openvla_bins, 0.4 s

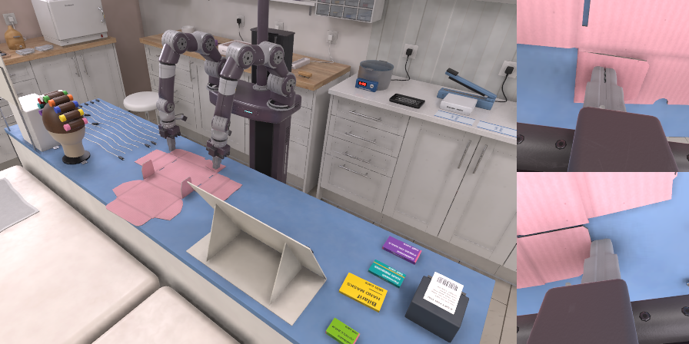R -419 -117 1655, -1 82 57, -83 -32 45, 0. L -188 -29 1523, -16 76 63, -81 -46 35, 0. Base. Camera 860, 2 -82 -57

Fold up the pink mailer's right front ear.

128 125 125 128 127 127 0 128 128 128 128 128 128 14 128 128 128
